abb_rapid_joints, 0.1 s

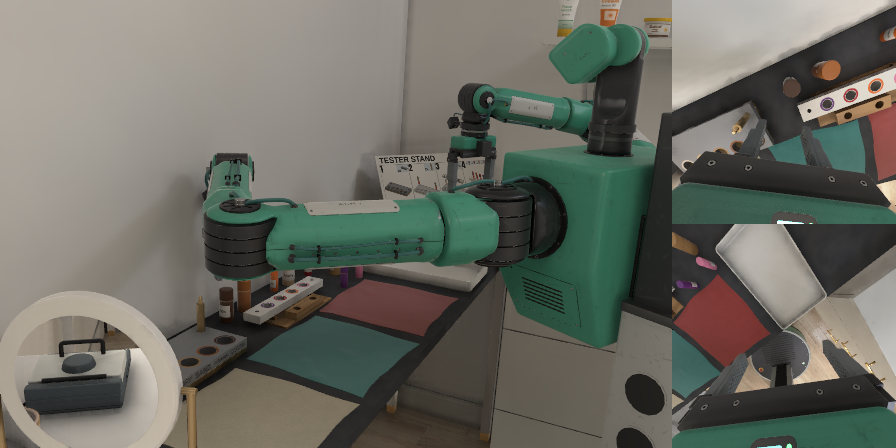R joints 108 37 -86 113 -71 98 -102, 486 -122 266, 0 0 -100, 0 -100 0, 110. L joints 87 74 -83 101 90 -95 22, 540 485 131, 0 0 -100, -9 -100 0, 51. Torso joints 535. Base. Camera -581 1009 567, 79 -55 -26, -56 -83 3
T_ROB_R: MoveAbsJ [107.6,37.2,-85.5,112.8,-71.0,98.2,-102.4], vmax, fine, tool0;
T_ROB_R: g_MoveTo 110.0;
T_ROB_L: MoveAbsJ [87.2,74.3,-82.6,101.0,89.7,-94.5,21.6], vmax, fine, tool0;
T_ROB_L: g_MoveTo 51.2;
Set_torso [534.6];
Set_base [0.0,0.0,0.0];

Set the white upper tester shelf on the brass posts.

T_ROB_L: MoveAbsJ [86.8,72.1,-82.3,101.6,89.6,-94.6,15.4], vmax, fine, tool0;
